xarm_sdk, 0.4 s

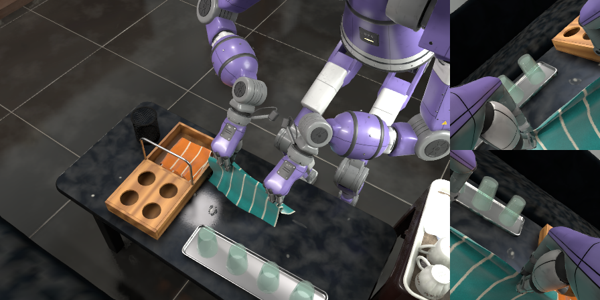R 398 -168 526, 1 0 -100, 100 0 1, 0, tips 13 42 126, 18 55 127, 7 45 63, -10 43 55. L 411 -10 529, 3 0 -100, -99 10 -3, 0, tips 15 -34 125, 17 -48 124, 7 -45 63, -10 -43 56. Base. Camera 958 252 1485, -49 -38 -79, -61 79 0
right.set_servo_cartesian([397.8, -167.8, 526.0, 179.6, 0.0, 90.1])
right.set_gripper_position(0)
right.move_thumb(13.3, 42.4, 125.5)
right.move_index(17.5, 54.7, 126.6)
right.move_middle(6.7, 45.0, 62.9)
right.move_ring(-9.9, 42.8, 55.3)
left.set_servo_cartesian([410.7, -9.8, 528.5, -178.4, -0.1, -95.8])
left.set_gripper_position(0)
left.move_thumb(15.0, -33.9, 125.3)
left.move_index(17.3, -47.7, 124.5)
left.move_middle(6.6, -45.0, 62.6)
left.move_ring(-9.9, -42.6, 56.2)
base.move(0.0, 0.0, 0.0)

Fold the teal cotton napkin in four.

right.set_servo_cartesian([434.9, -156.0, 588.6, 175.5, 0.2, 92.7])
right.set_gripper_position(3)
right.move_thumb(16.0, 61.9, 118.5)
right.move_index(19.9, 32.7, 117.7)
right.move_middle(6.7, 45.0, 62.8)
right.move_ring(-9.8, 42.8, 55.3)
left.set_servo_cartesian([437.5, 4.6, 588.7, -175.3, -0.1, -95.3])
left.move_thumb(16.7, -54.8, 118.3)
left.move_index(20.2, -32.0, 117.5)
left.move_middle(6.6, -44.7, 63.2)
left.move_ring(-9.9, -42.1, 56.3)
base.move(0.0, -0.1, 0.0)
